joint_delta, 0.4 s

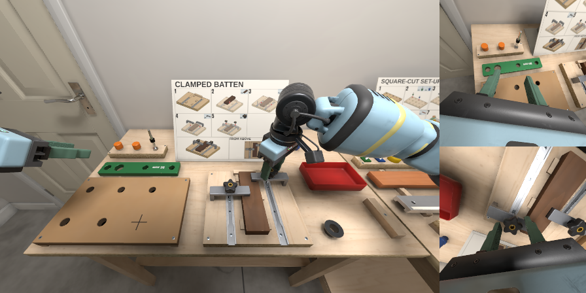R joints 120 36 -80 104 -89 99 -150, 502 -152 85, 1 1 -100, -62 79 0, 49. L joints 125 89 -75 131 -95 62 24, 477 346 188, 66 -26 -70, -37 -93 0, 52. Torso joints 359. Base. Head 0 40. Camera 216 0 420, 77 0 -64, 0 -100 0

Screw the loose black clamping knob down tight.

R497501504499500501395500 B500500500 E500500
